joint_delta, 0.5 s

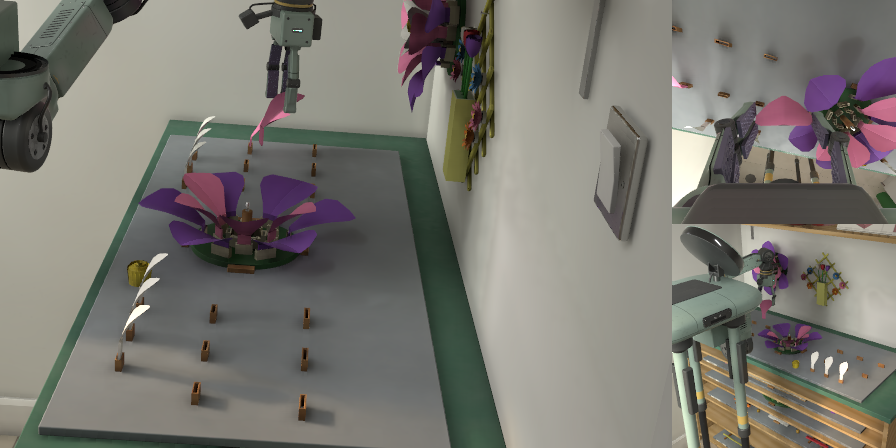R joints -79 115 69 96 -118 -108 -40, 633 194 203, -3 0 -100, 26 -97 -1, 69. Torso joints 575. Base. Camera 668 -1512 695, 4 92 -39, 100 -1 8

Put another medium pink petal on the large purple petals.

R623490550611509607168499 B500500500
